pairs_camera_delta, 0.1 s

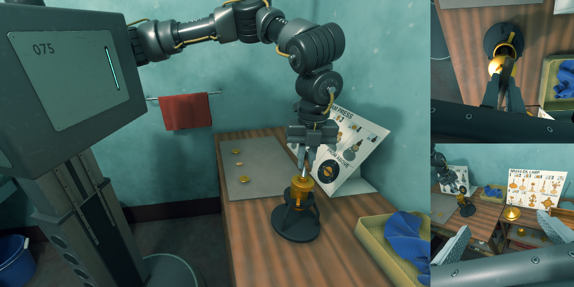R -74 107 -59, 81 16 56, 50 31 -81, 110. L 243 54 544, 8 88 48, 97 3 -22, 12. Base. Camera 586, -8 -88 -48

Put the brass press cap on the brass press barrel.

R: position x=+0 y=+0 z=+0 | L: position x=+3 y=-5 z=+11 grip=-3 | base forward=+0 left=+0 turn_left=+0.0
